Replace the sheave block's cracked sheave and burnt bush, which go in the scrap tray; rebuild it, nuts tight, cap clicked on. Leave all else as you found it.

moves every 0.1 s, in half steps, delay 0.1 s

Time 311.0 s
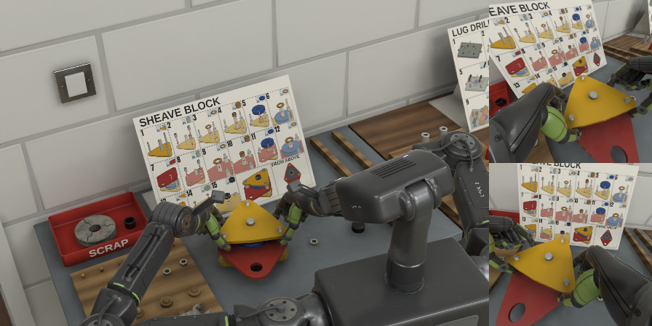C536 R502770557449586490478498597039t515507624i513579626m506543572r490540564l479540558e603731568 L470770552550586509515502401036t513487624i514417626m506455563r490457556l478458551e423744453

Rt500502500i502497500 Lt502492500i502508500
Rt500496501i501505501m500500501r500500501 Lt502501501i502499501m500500503r500502502l500501501
Rt500487500i501518500m500500502r500500502l500499501 Lt502515501i501487501m500502507r500501503l501502505
Rt500485499i501522499m500500503 Lt502517500i501482499m500502508r501504507l501503507
Rt500488499i502519498l500500502 Lt501520498i502482497m500500506r500502508l501502507
Ri503513497l500500501 Lt500512498i501489497m500499505
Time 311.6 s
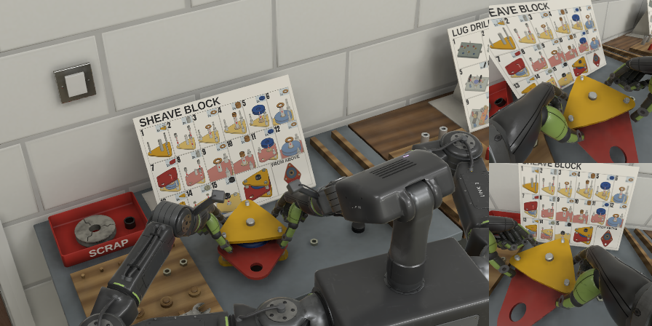C536 R502770557449585490477498597058t515496625i513595626m506543573r490540565l479539559e602731568 L471770552550586509515502401053t515499625i514404626m506457569r490459560l479460555e423744453

Ri501504499 Lt500506499i501496499
Rt500499500i500499500 Li500501500
hold
hold
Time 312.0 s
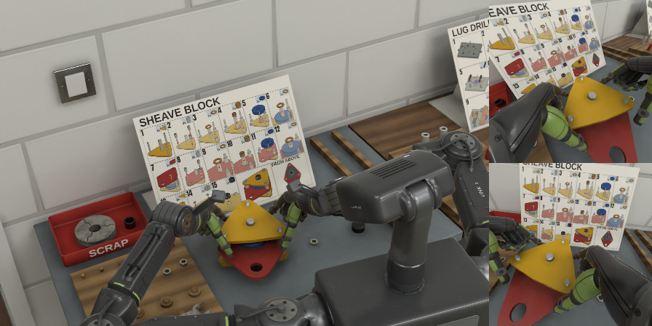C536 R502770557449585490477498597069t515490624i515605624m506543574r490540566l479539560e602731568 L471770552550586509515502401070t515511624i516395624m506456574r490460566l479461559e423744454

hold
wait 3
R504492499 L502494499
R504478499 L502482499
R506466500 L504470499
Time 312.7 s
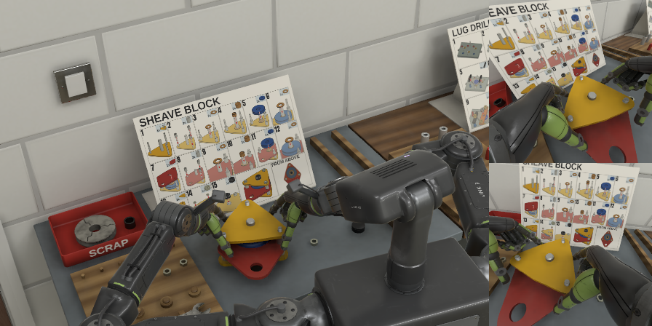C536 R502769557449585490477498597069t515489623i515604624m506543574r490540566l479539560e603731568 L471769552550586509515502401069t515511624i515396624m506456574r490460566l479461559e423744454

R518458503 L504456499
R530462508 L504450499
R536478510 L504456499
R534492508e533494498 L502468499
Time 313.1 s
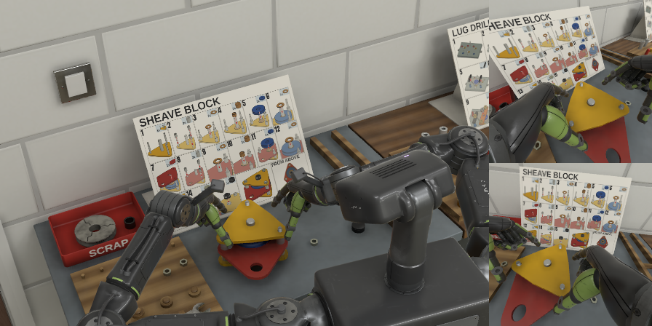C536 R505762558449585490477498597069t515489623i515604624m506543574r490540566l479539560e606727568 L471762552550586509515502401069t515511624i515396624m506456574r490460566l479461559e423742455

Re518494499
R506498500 Le502494499
L501498498
hold
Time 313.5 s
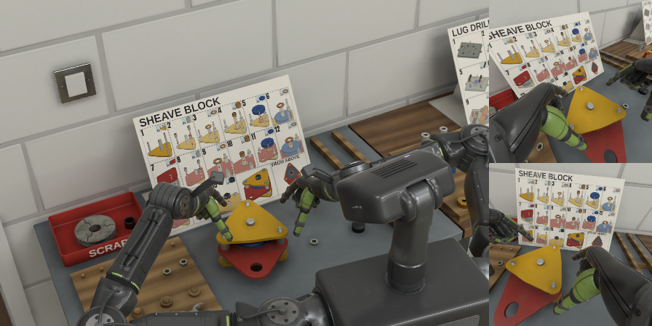C536 R509761559449585490477498597069t515489623i515604624m506543574r490540566l479539560e611726567 L471758552550586509515502401069t515511624i515396624m506456574r490460566l479461559e423741456

hold
hold
hold
R504498499 L506498500
R506498500
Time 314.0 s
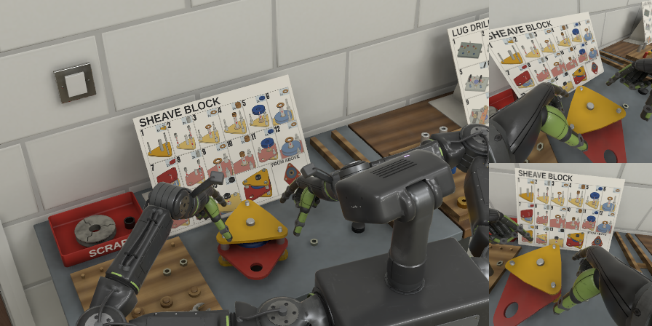C536 R509761559449585490477498597069t515489623i515604624m506543574r490540566l479539560e611726567 L471758552551586509515502401069t515511624i515396624m506456574r490460566l479461559e423741456

hold
L504498499
hold
hold
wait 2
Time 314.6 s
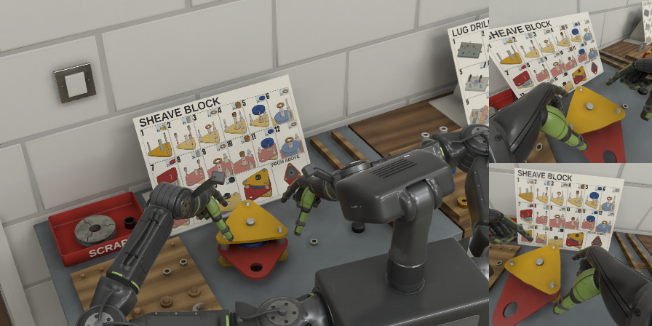C536 R509761560449585490477498597069t515489623i515604624m506543574r490540566l479539560e612726567 L471758552551586509515502401069t515511624i515396624m506456574r490460566l479461559e423741457

Ri500501500
Rt500499500
Ri500501500
Ri500501500
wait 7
Lt500501500i500499500
hold
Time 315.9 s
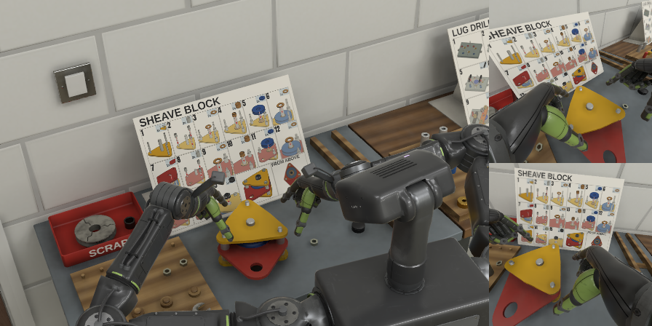C536 R509761560449585490477498597070t515488623i515604624m506543574r490540566l479539560e612726567 L471758552551586509515502401069t515511624i515396624m506456574r490460566l479461559e423741457

Lt500501500i500499500
Lt500501500
hold
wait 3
R515498502503498495500t500508501i500495501 L509494508500508500500t500494501i500504501
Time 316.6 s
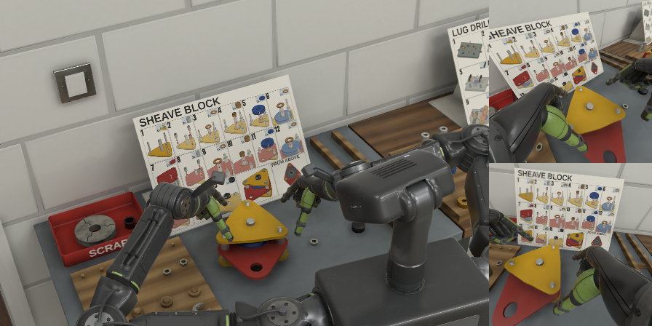C536 R509761560449585490477498597070t515488623i515604624m506543574r490540566l479539560e612726567 L471758552551586509515502401072t515512623i515395624m506456574r490460566l479461559e423741457

R529500506505494488500t501516500i500488501 L515494516499516498500t500486502i500511502
R544502514506492479500i500488501 L522504523498522494500t500486501i500512501
R553508517508488472500t500511494i500492499 L522516525498526494500t500489501
R548528514510486470500t500511487i500491489 L515520516499520496500t500495500i500504500
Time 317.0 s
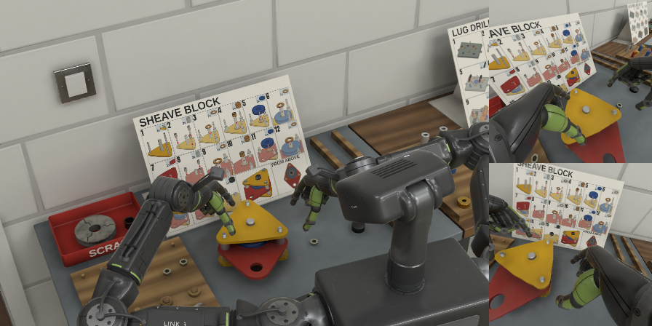C536 R517762562459591491473497596048t516504623i515591626m506543574r490540566l479539560e615724567 L475758556553585502502501400053t515500625i515407626m506456574r490460566l479461559e423741462

R536550508511486467500t500511484i500489484 L506518505499510498500i499503499
R520562502511488467500t501511488i501490484 L501510498t500501497
R506566498512488469500t501512494i501491491 Li500502499
R499562498510488472500i501490497 L502498499500500500500t500498500i500503499
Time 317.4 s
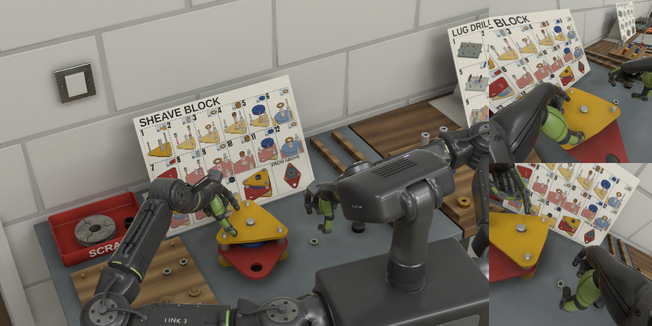C536 R524774564483598495463498593028t516518608i516578609m506543574r490540566l479539560e616724567 L476762557554584497495500400048t515496624i515411625m506456574r490460566l479461559e423743465

R499552498509490476500t501504499i501493499 Lt498500499i500500499
R500536500505494484500i500495500 Li500499500
R502520499503496491500t500499500i500497500 Lt499501499
R501506498 Lt501500500
